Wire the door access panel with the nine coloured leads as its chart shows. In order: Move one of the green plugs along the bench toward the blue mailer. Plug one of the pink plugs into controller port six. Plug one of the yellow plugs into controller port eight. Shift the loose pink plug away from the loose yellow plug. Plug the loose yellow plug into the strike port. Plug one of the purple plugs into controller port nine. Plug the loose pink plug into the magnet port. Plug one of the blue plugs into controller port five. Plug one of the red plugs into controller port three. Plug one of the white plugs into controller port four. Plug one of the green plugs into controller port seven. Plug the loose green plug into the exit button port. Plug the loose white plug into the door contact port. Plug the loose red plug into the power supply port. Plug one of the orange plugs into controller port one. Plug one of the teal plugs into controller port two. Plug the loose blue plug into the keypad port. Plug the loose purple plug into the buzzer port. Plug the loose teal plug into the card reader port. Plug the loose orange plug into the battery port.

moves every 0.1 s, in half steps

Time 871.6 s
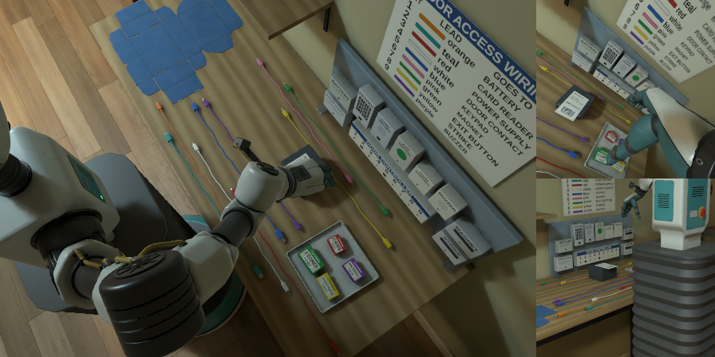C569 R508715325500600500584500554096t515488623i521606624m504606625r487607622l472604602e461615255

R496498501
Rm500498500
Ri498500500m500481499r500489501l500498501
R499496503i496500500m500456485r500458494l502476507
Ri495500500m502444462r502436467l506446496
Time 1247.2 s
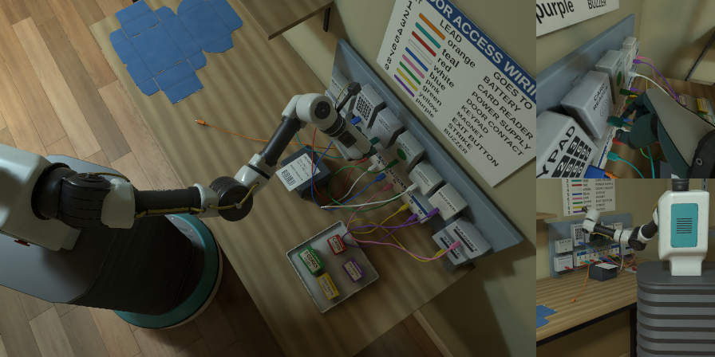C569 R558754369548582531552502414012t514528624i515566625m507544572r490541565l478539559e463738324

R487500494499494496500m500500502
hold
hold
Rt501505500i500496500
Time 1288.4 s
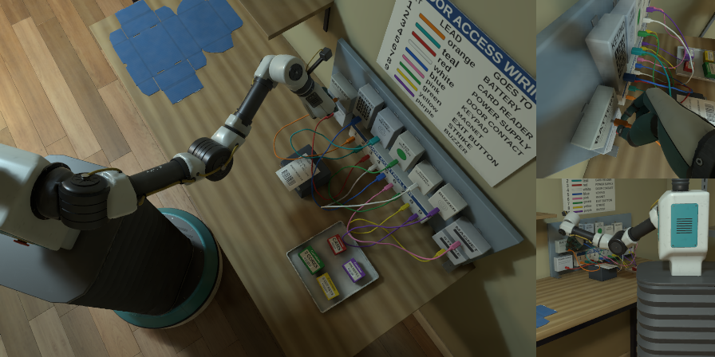C569 R536761408536580548548528417001t515535624i516558625m507545562r489543556l478542551e449739354

Rt504516494i503483493
R501498504t504519493i503481492
Rt505521491i504478490
Rt505524490i505476489
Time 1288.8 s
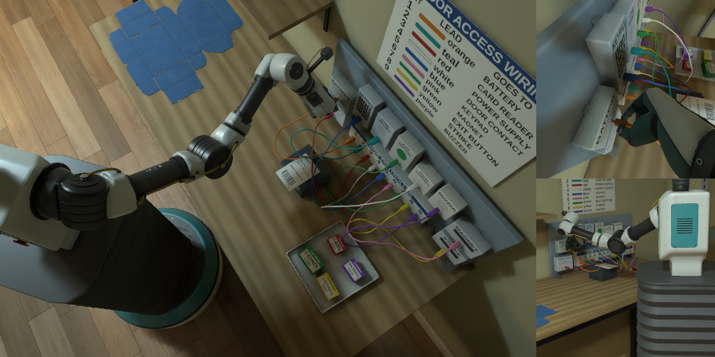C569 R536761408536581547548528417001t515536623i516558624m507545562r489543556l478542551e449738354

Rt506529487i506471485
R505496507502502499500t506530485i506469483
R505496509503504501500t507531485i507468483
R507496512503504503500
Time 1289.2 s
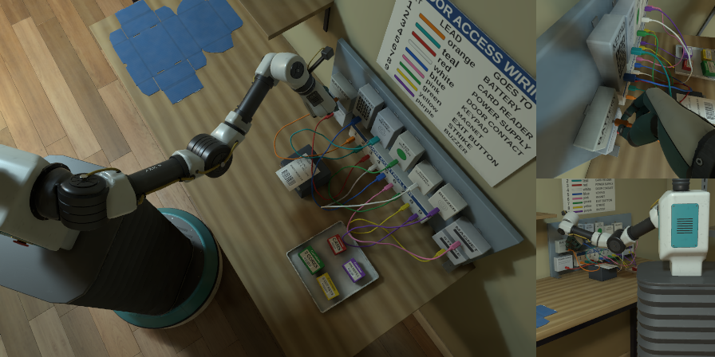C569 R536761409536581547546528416000t514537623i516558624m507545562r489543556l478542551e449737355

R507498512503504501500
hold
R506498510502500499500
hold
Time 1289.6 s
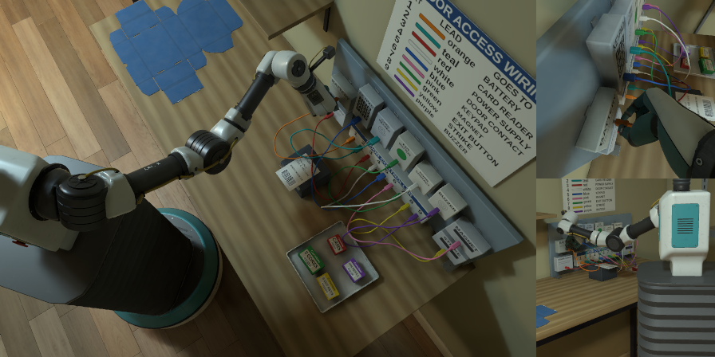C569 R536761409536581547544529415000t514537623i516559625m507545562r489543556l478542551e449735357

hold
hold
R502498506
R499498503
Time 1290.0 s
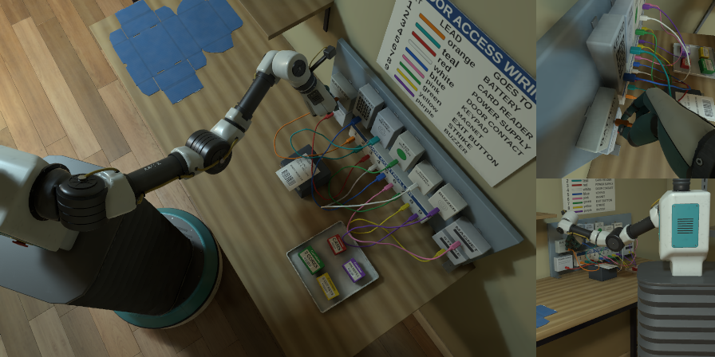C569 R536760409536581547544530415000t514537623i516559625m507545562r489543556l478542551e449735357

R497496499
R497494497500500500500t506523490i505475488
R497494497t502508497i502491497
Rt499499500i500501500
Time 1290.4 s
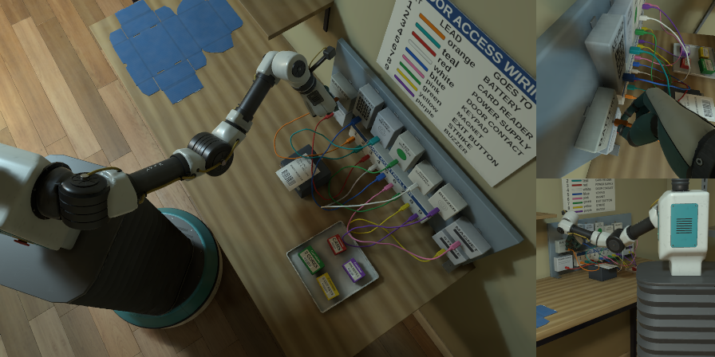C569 R536760409536581547544530415001t515536623i516558625m507545562r489543556l478542551e450737356

Rt499497500i499503500
Ri499503500
hold
R495496498
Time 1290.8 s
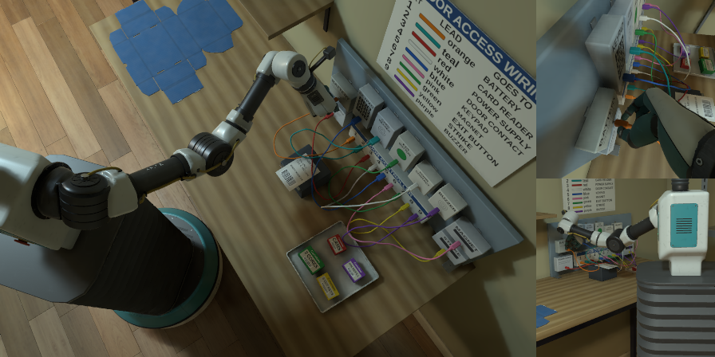C569 R536760409536581547544530415005t514533623i515562625m507545562r489543556l478542551e450737355

R492498495499498498500t501498500m500499504r500500503l501498502
R486500492500494494500t501497501i500501501r500499504l501498503
R484502491500492494500m500499508r500498507l501498506
R483504489498492494500t500498501i500501500m499500505
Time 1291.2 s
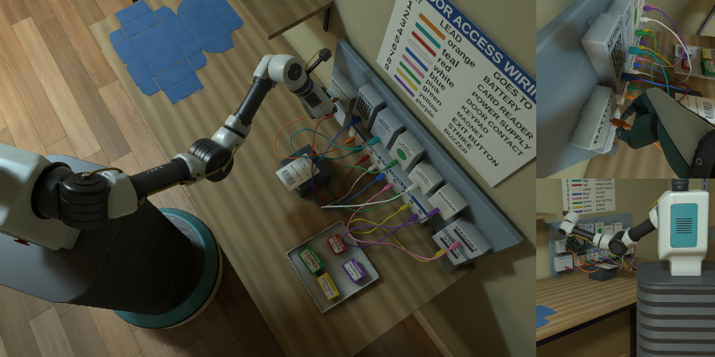C569 R534761408536580548548528417008t515531624i515563626m507544567r490541560l479540554e449741352

R484502491498494494500m499500503r500500504
R484502491498494494500m500500502r500500502l500500502
Rm500500502r500500502l500500502
Rm500500502
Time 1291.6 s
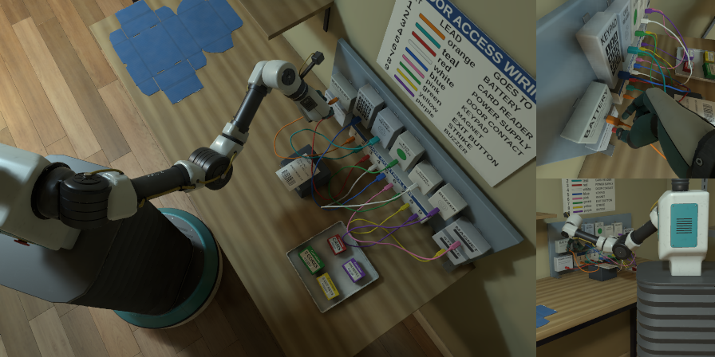C569 R532762406537579548552526418009t515530625i515563625m506544571r490541564l478539558e448745349

Rm500500502
Rt500506500i500496500m500500503r500499501
hold
Ri500496500
Rt500505500i500496500
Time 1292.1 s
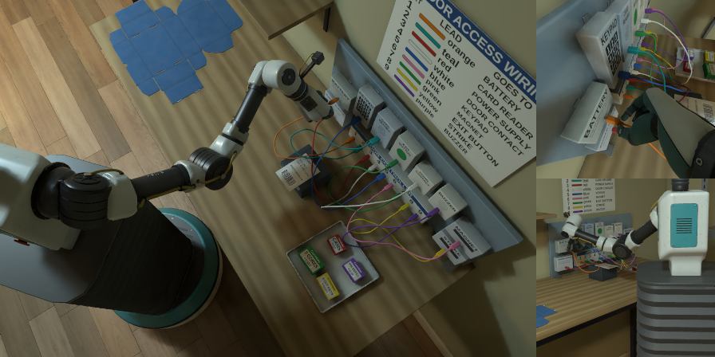C569 R532762406537579548552526418002t515535625i516560625m506544574r490540566l478539559e448745349

Rt500505500i500496500
Rt500505500i500496500
Ri500495500
Rt501507498i501494498
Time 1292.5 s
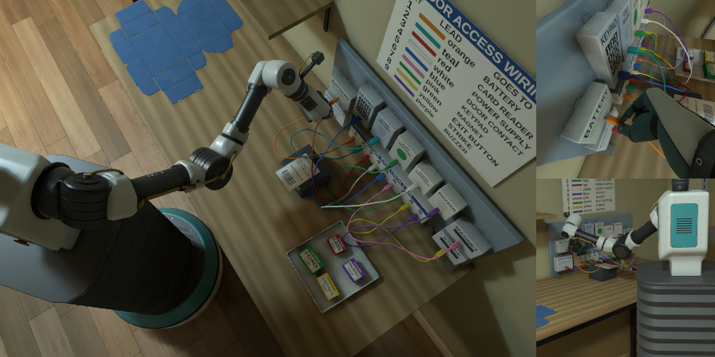C569 R532762406537579548552526418000t514539625i516557626m506544575r490540566l478539559e448745349

Rt503520492i504481492m500500497r500501498l501500498
Rt504534483i506468483r500500497
Rt505536481i506465481m500500497l501501497
Rm500500497r500500497
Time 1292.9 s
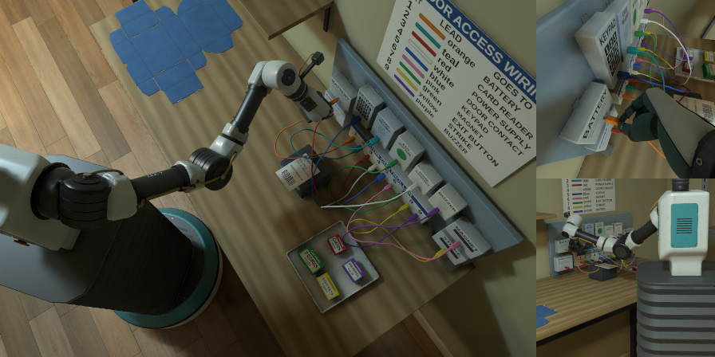C569 R532762406537579548552526418000t515541624i517555625m506544572r490540563l479539557e448745349

Rt504530485i505471484m500500497r500500497l501500498
Rt504524488i505474486m500500497l500500498
Rt505524488i505473485m500500497r500500497l500500498
R500498500t507525487i506472484m500500497l500500498
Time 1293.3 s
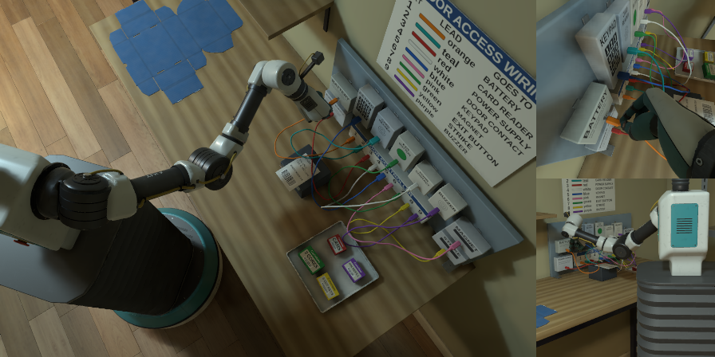C569 R532762406537579548552526418000t512547622i517553625m506544568r490540560l479540554e448744349

R501498502t507526486i506471483m500500497r500501497l500501498
R501496504t507527485i506470482m500500497l500501498
R503494507t508528485i507469482m500500497
R506494510500502500500t508528484m500501498r500501499l500501499
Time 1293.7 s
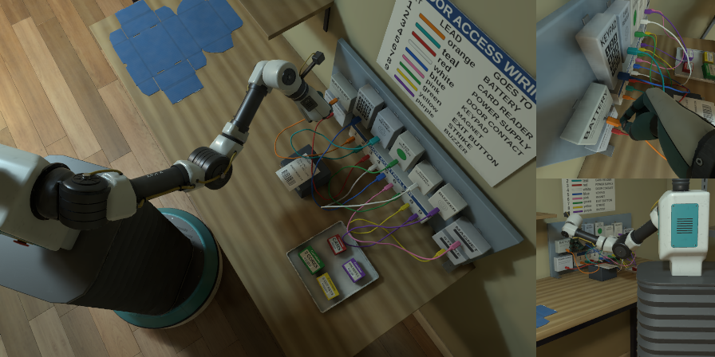C569 R532762406537580548551525418000t511547622i516553625m506544564r490541558l478541552e448744349

R507494512r500501499l500501499
R508496516502502499500i507469481m500501499
R511496517t509527485r500501499
R506502517500502500500r500501499
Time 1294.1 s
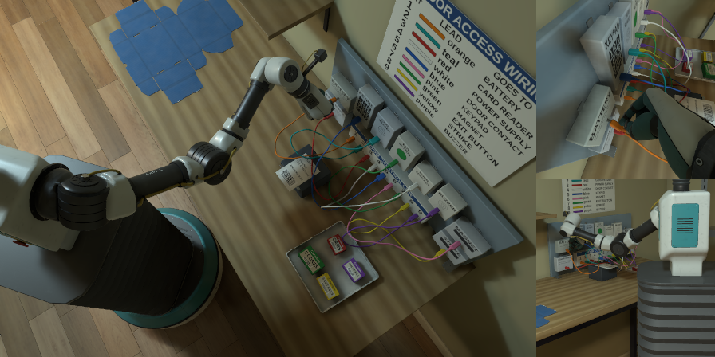C569 R534761408537580548550526417000t509554619i519540619m506546563r490542557l478542551e448741352

R502498512t510520489i503485490r500501499
R499494509500504500500i503487492m500499500
R499490503
Ri503486491
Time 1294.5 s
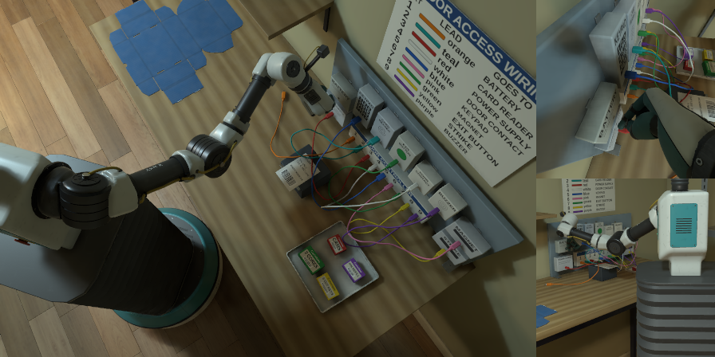C569 R535761410538580546548526416000t509555618i519539619m506546563r490543556l478542551e448739355

hold
R499496498
Rt509513494i502491495m500500498r499501498l500501498
R497496497t508509497i502495497l500500499
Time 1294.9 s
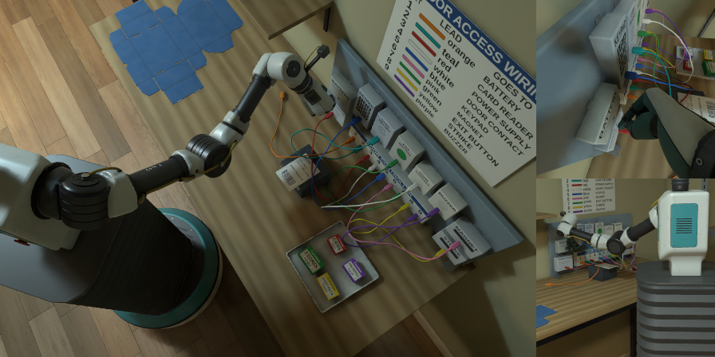C569 R535761410538580547548526416000t509554619i519539619m506546563r490543556l478542551e448739355

R488494492500496500500t507501501i501502500m500499501r500499501l500499501
R477492485499494498500t505487504i499515503m500497505r500498506l501498505
R462488478499488498500t504477505i498523505m500496509r500497510l501498506
R445490474499482498500t504476505i498523505m500499507
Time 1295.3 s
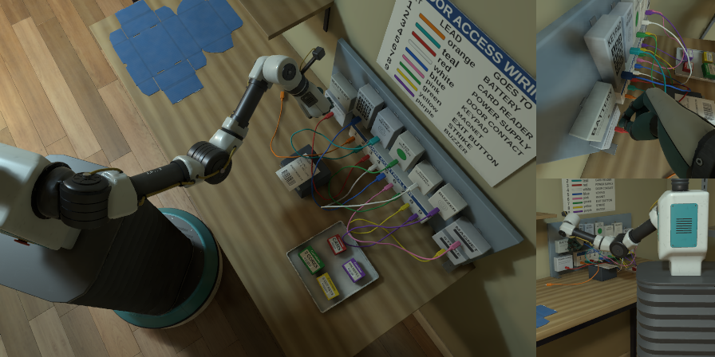C569 R531760408537580548552525418000t508549620i519546620m506544566r490541560l478540554e448744350

R426502475499470496500t504479505m500500506
R411518485497460493500i500507502m500501505r500500502l500500502
R410536507494452490500t501497500i499502501r500500502
R421548528494448490500t501500500l500500502
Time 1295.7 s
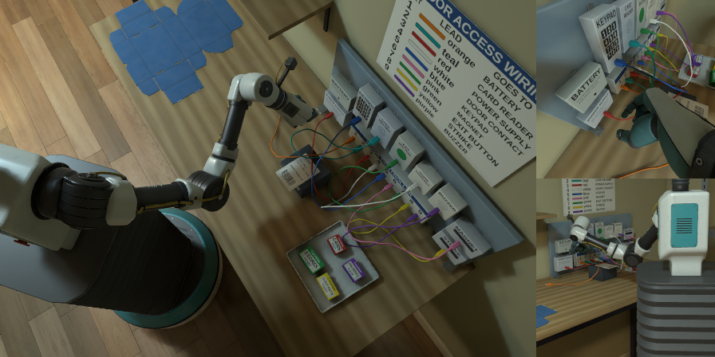C569 R515764405528579554572520434011t513528625i517566625m506544574r490540565l478540557e444756335

R434558547491446488500i499499500
R447560557493448488500t501500500
R457564566492448486500i499499500l501500501
R465562571494452485500
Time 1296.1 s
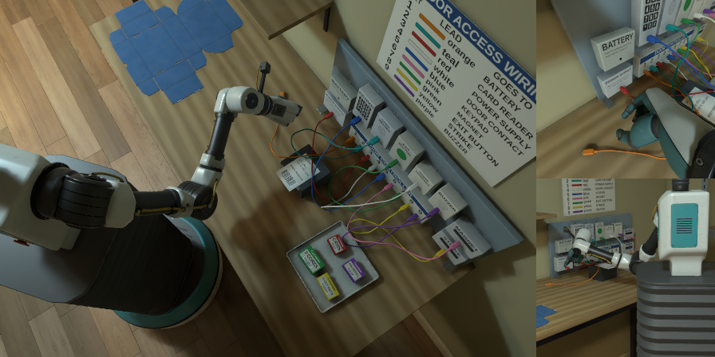C569 R504777417514581557592510463011t514529625i516565625m506544574r490540566l478540558e435764333

R472558571495458487500t502500499i499500500
R478550566496466491500l500499501
R486538553499474492500t501500500
R491528542500480494500
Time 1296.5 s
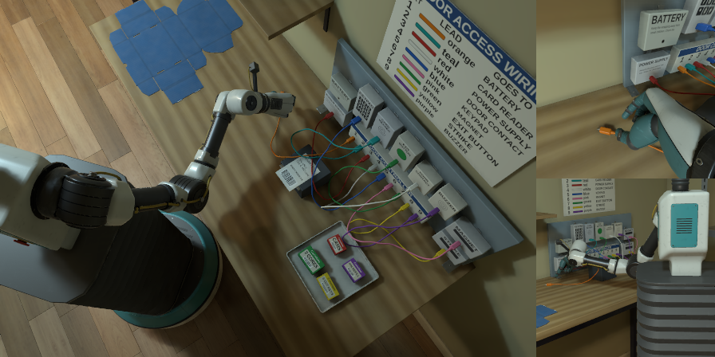C569 R499788430505582557599502488011t515529624i516565625m506544574r490540566l478539560e429765338

R494518528500486496500
R496510517499492496500
R497502508499496498500
hold
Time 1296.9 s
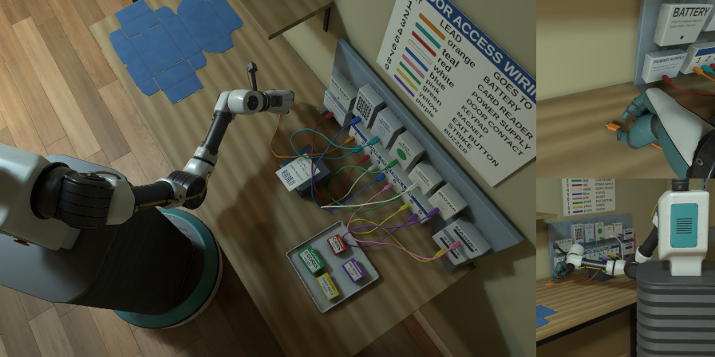C569 R498791434503582557600500495011t515529625i515565625m506544574r490540566l478539560e428764341

hold
hold
R497504499502500499500
R497512499502498499500
R497520499
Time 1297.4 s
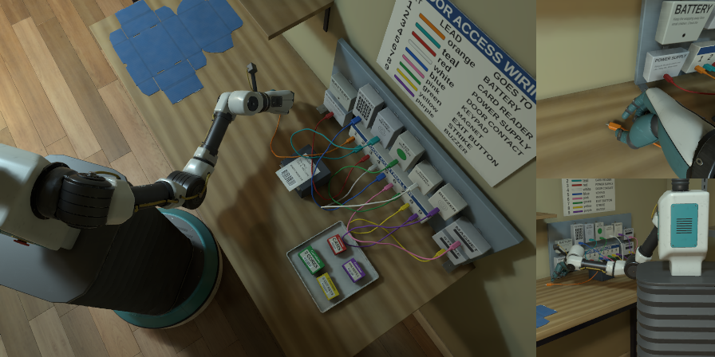C569 R498793434503582558600500496011t515529625i515565625m506544574r490540566l478539560e427764340

R497520499500498500500
R497520499
R497516499t500501500
R497510499t500506498i500496499m500500499r500500499l501500499
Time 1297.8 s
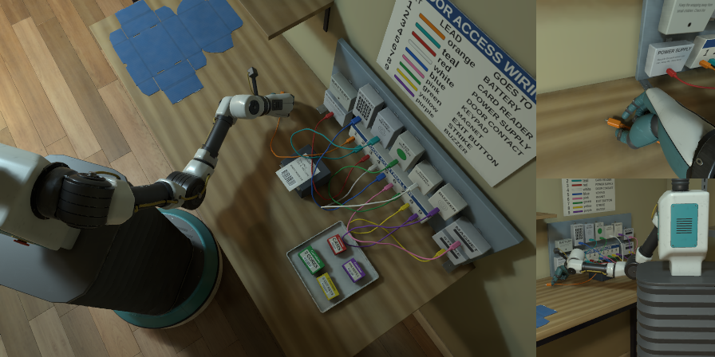C569 R498797435502582558600500496011t515529625i515565625m506544574r490540566l478539560e427765340

R497506499t500502500i500498500m500499500r500501500l501500500
R497504499t500505499i500496499m500500499r500500499l500500499
Rt500508498i501493498m500500497r500500497l500500498
Rt501513496i502488496m500500497r500500497l501500497
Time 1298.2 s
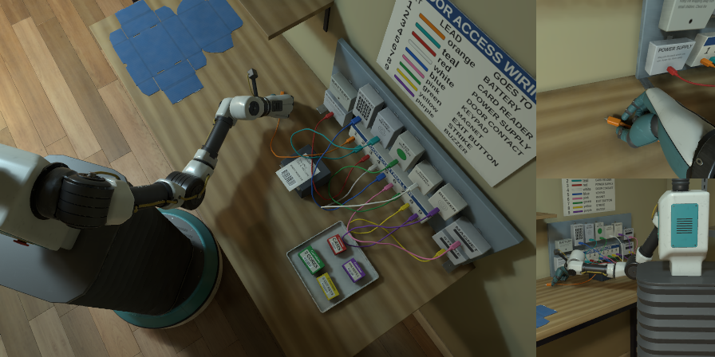C569 R498798434502582558600500497003t516534624i516560624m506544573r490540565l478539559e427765340

Rm500500497r500500497l501501497
Rt499506498i500496499m500500497r500500497
Rt499500501i500501501m500500497l500500498
R497498499m500500497r500500497l500500498
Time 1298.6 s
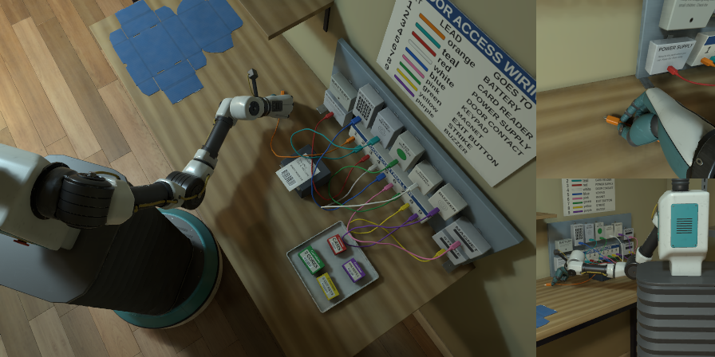C569 R498799435502582558600500496000t517539622i516556623m507544569r490540561l479540555e427765340

Rt499501500m500500497r500501498l500501498
Rt499502499i500497499
Rt499504499i500495499r500502499
Rt499505499i500494499
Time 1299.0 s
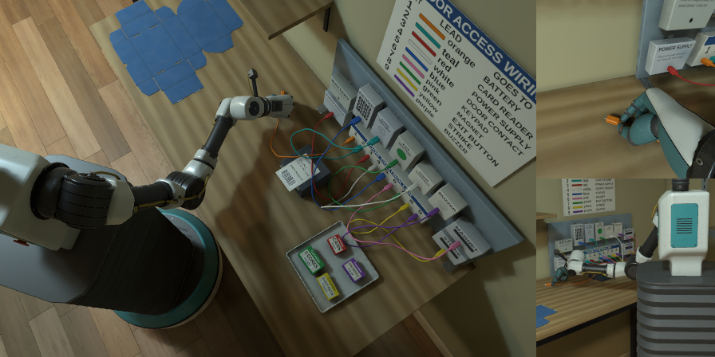C569 R498799435502582558600500496000t517539623i516557624m507544566r490541559l479541554e427765340

Rt500506498i501494498m500501499r500501499l500500499
Ri501494498r500501498
R497498499t499503499i500497499r499500500
R497494499m500499502r500500501l501500501
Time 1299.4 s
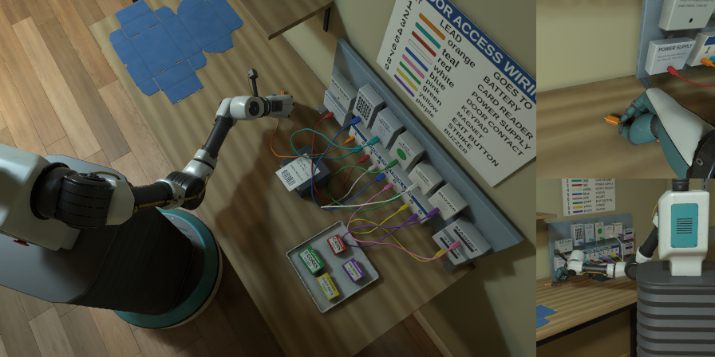C569 R498799434502582558600500496000t517540623i516556624m507545565r490542558l478541553e427765340

R497486499m500499503r500499502l501499502
R497474497r500500502
R497466493
R497462486m500500499r500500499
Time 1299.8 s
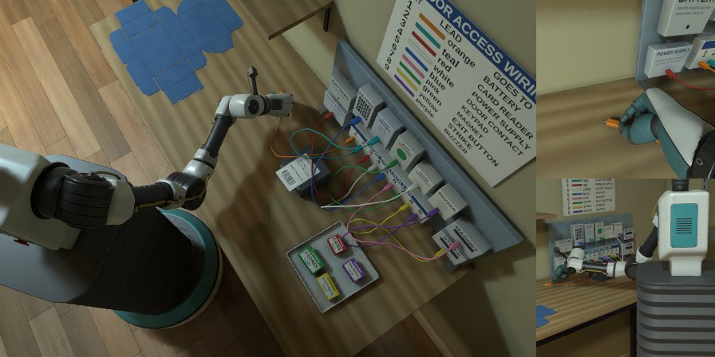C569 R498795434502582558600500496000t516541622i516555624m507544568r490541560l479540555e427765340

R498470488t500503499i500498499l500501499
R497480493t500498502i500501502m499500506r500499506l500499505
Rt499499502
Ri500500502
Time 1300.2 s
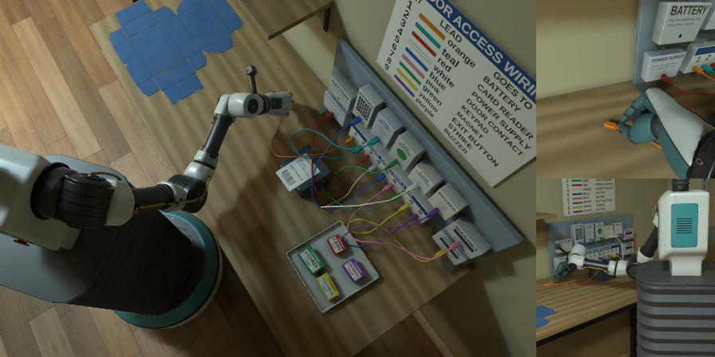C569 R498792432502582558600500496000t515540624i516556625m506543572r490540564l479539558e428765338

Rt500499501
R497496503t500489500i499509499
R497496510500498500500
R499498513i499508500
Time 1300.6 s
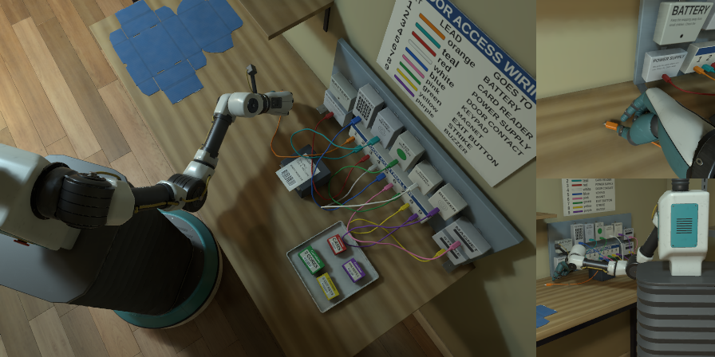C569 R498792433502582558600500497004t515533624i516561625m506544574r490540566l479539560e428765339

R500502517500496500500
R498506516
R497510514500496500500
R497514510
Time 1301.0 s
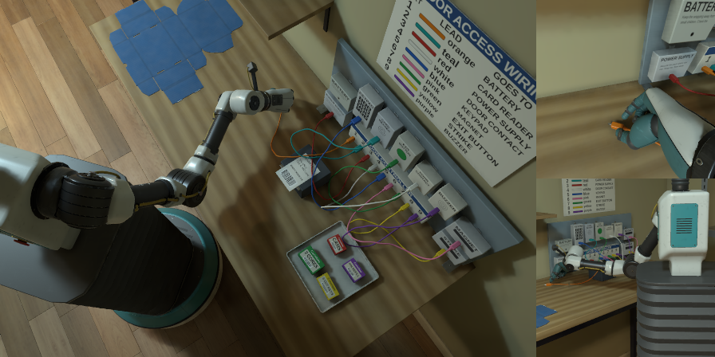C569 R498793437500582557600500499010t515529624i515564626m506544574r490540566l479539560e428764342

R498516505
R498514501
R497514499
R497510499
